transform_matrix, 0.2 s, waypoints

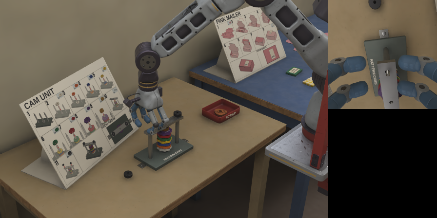R 680 454 920, -1 -1 -100, 100 -9 -1, 37, tips 18 -26 131, 18 27 131, -18 27 130, -18 -27 131. Base. Camera -291 1374 1746, 61 -62 -49, -71 -70 1
matrix: 0.094 0.996 -0.007 0.680 0.996 -0.094 -0.008 0.454 -0.009 -0.007 -1.000 0.920; gripper: 0.037; thumb: 0.018 -0.026 0.131; index: 0.018 0.027 0.131; middle: -0.018 0.027 0.130; ring: -0.018 -0.027 0.131
base: 0.000 0.000 0.000

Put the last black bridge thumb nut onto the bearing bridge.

matrix: -0.158 0.987 0.000 0.682 0.987 0.158 -0.003 0.504 -0.003 0.000 -1.000 0.892; thumb: 0.018 -0.027 0.131; index: 0.018 0.026 0.131
